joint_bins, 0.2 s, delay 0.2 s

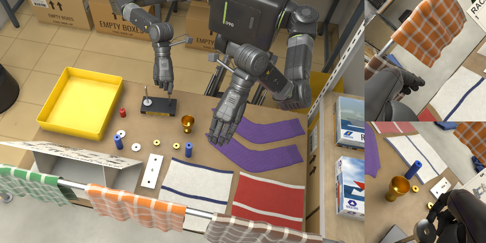R joints 77 56 -73 128 64 -68 38, 414 -138 152, 0 0 -100, 82 57 0, 17, tips 17 24 106, 17 68 108, 7 45 65, -10 42 57, -22 41 52. L joints 82 18 -34 84 37 -111 32, 584 155 342, 0 0 -100, -100 0 0, 96, tips 15 12 123, 21 -106 124, 4 -106 125, -13 -107 122, -28 -104 102. Torso joints 292. Base. Camera 1099 304 1173, -47 -26 -84, -50 87 1

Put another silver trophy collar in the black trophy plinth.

127 129 128 128 127 129 128 5 128 128 128 128 128 128 128 128 128 128 128 128 128 128 128 128 128 128 128 128 128 128 255 128 128 128 128 128 128 128 128 128 128 128 128 128 128 128 128 128 128 128
